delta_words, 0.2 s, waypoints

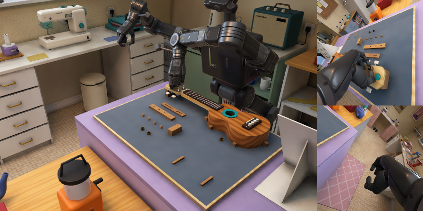R -176 508 1490, 0 100 0, -76 0 -65, 10, tips 18 29 107, 18 65 107, 6 44 74, -10 40 66, -22 39 59. L 62 614 1202, -1 100 -5, 17 5 98, 7, tips 18 -31 106, 18 -63 108, 7 -43 68, -10 -40 60, -21 -39 54. Base. Camera 686, 0 51 86, 100 1 0

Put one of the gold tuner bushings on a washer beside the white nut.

R right 0 open 1t500500499i500500500m500500500r500500500l500500499 L left 1 up 13 near 1 open 1t500500500i499500500m500500505r500500503l500500502 B500500500
